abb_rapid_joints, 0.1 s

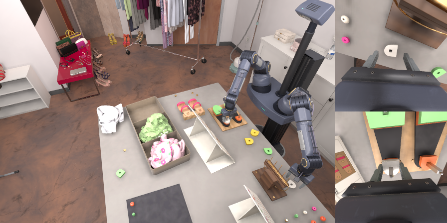R joints -33 62 -8 81 -14 49 129, 494 44 65, 0 0 -100, -100 1 0, 46. L joints 23 50 -54 71 33 58 -57, 382 625 69, 0 0 -100, 27 -96 0, 72. Torso joints 557. Base. Camera 1191 900 1241, -17 -68 -71, -95 31 -7
T_ROB_R: MoveAbsJ [-33.1,61.6,-8.3,80.7,-13.6,48.6,129.3], vmax, fine, tool0;
T_ROB_R: g_MoveTo 46.1;
T_ROB_L: MoveAbsJ [23.1,49.9,-53.9,70.9,33.4,58.4,-56.8], vmax, fine, tool0;
T_ROB_L: g_MoveTo 72.2;
Set_torso [557.3];
Set_base [0.0,0.0,0.0];

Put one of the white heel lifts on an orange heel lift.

T_ROB_R: MoveAbsJ [-33.1,61.6,-8.3,80.6,-13.6,48.5,129.3], vmax, fine, tool0;
T_ROB_R: g_MoveTo 36.3;
T_ROB_L: MoveAbsJ [23.3,50.6,-53.7,71.3,33.5,57.4,-56.9], vmax, fine, tool0;
